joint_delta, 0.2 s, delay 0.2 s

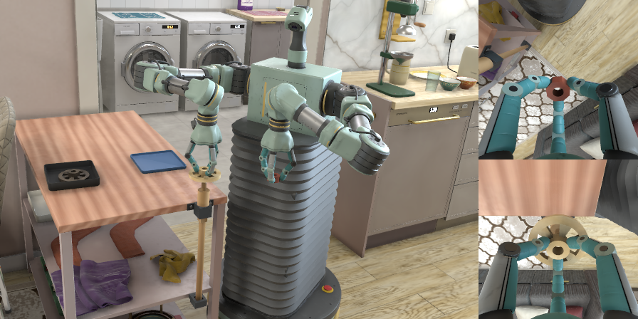R joints 98 27 -90 111 -118 110 109, 440 -82 122, 0 0 -100, -50 87 0, 30, tips 0 -23 146, 20 12 145, -20 11 146. L joints 81 32 -64 124 -143 146 165, 393 132 142, 0 0 -100, -67 74 0, 30, tips 0 24 146, 21 -11 146, -19 -10 144. Torso joints 246. Base. Camera 1716 757 784, -81 -46 -38, -51 85 7

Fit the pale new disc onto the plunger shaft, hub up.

R496501499503496497503486t500514494i481491490m519489490 L500500500500500500500485t500479491i476513486m525514483 B500500500
